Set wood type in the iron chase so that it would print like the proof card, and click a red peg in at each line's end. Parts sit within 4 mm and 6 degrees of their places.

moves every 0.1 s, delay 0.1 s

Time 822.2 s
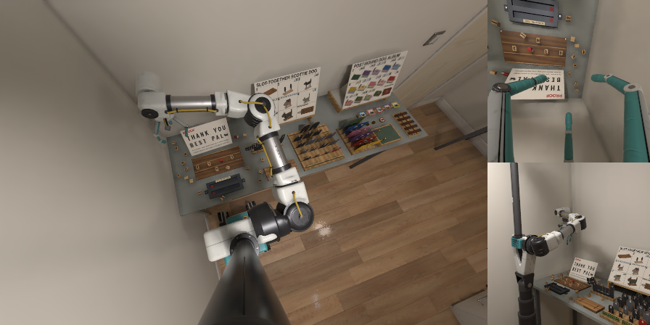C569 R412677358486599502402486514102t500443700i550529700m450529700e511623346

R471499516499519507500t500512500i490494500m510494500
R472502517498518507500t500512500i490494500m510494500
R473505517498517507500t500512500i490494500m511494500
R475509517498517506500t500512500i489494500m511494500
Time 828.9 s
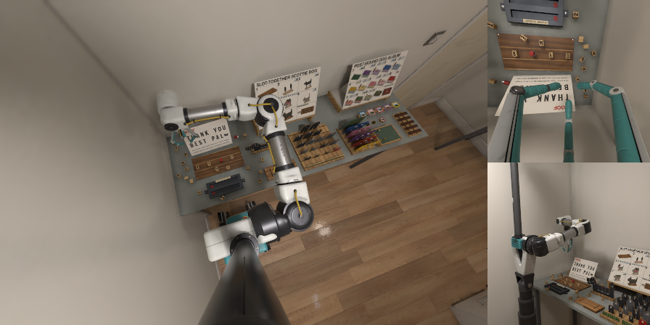C569 R424695357489599502402489514040t500474700i522513699m477513699e522630351

R554499473500485494500
R554499472499487494500
R555499472499488495500
R555499472499490495500
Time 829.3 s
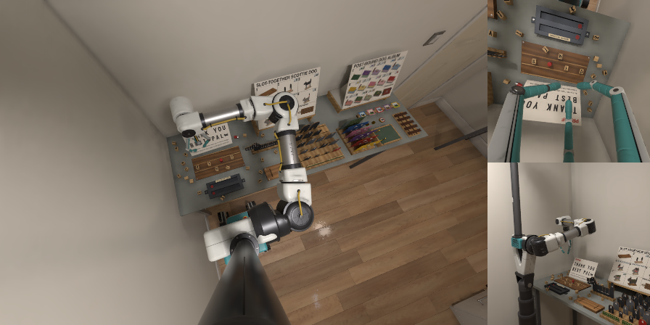C569 R442696348495600501400495497040t500474700i522513699m477513699e535628353

R555499472499491496500
R555500472499493497500e546498497
R554500473499495497500
R548502476
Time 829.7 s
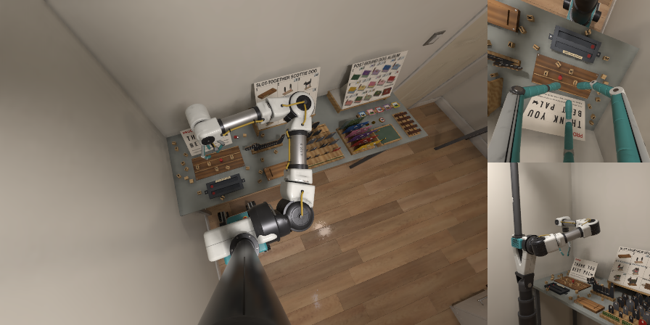C569 R460696340498600501401499488040t500474700i522513699m477513699e549628353

R540503479499498498500
R526503486
hold
hold
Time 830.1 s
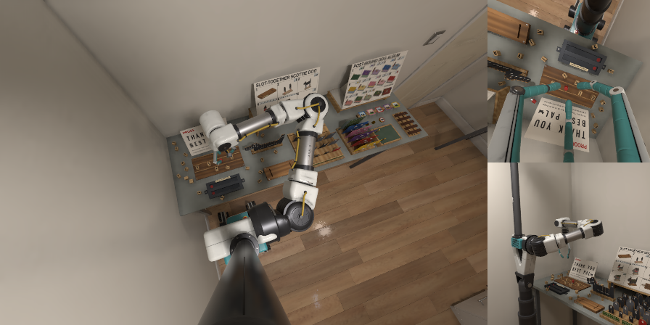C569 R472697334500600500401500485040t500474700i522513699m477513699e561628352

hold
R499499498
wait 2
R499500499e504499500
Re504497500
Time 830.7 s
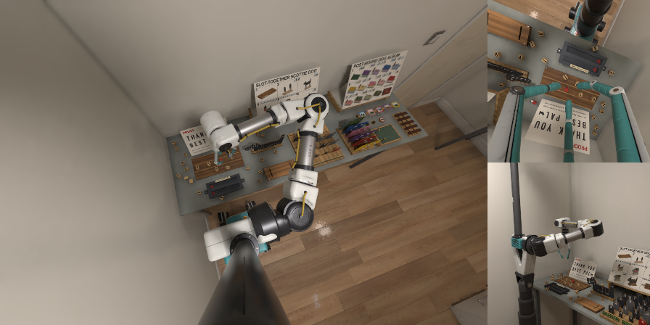C569 R473697333500600500401500485040t500474700i522513699m477513699e561628352

Re504494500
Re504493501
Re504491501
Re503491502
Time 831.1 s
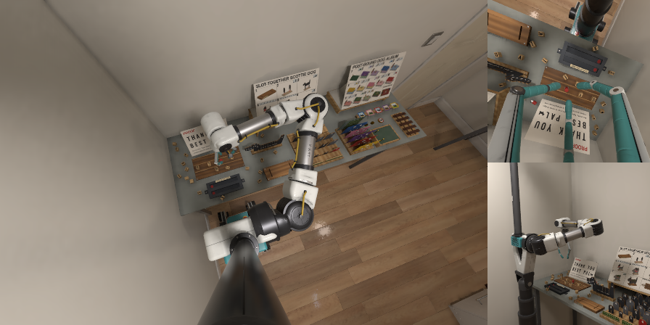C569 R472700334500600500401500485040t500474700i522513699m477513699e561629352

Re503490502
Re503490502
Re503490502
R499499498e504492502
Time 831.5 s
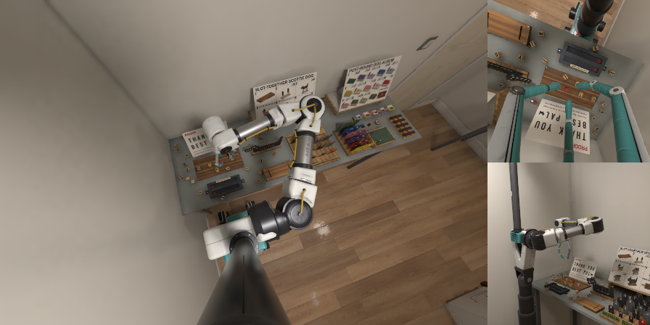C569 R472708336501600500401500485040t500474700i522513699m477513699e561634354

Re503493501
R499498498
Re504498500
hold
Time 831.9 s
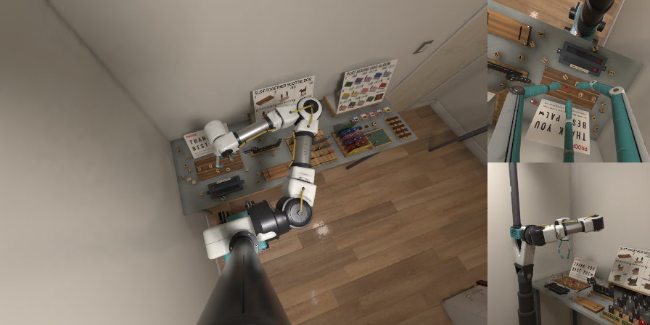C569 R472714336500600500401500485040t500474700i522513699m477513699e560637355

hold
hold
hold
R506509499502497499500
R514520500503493498500
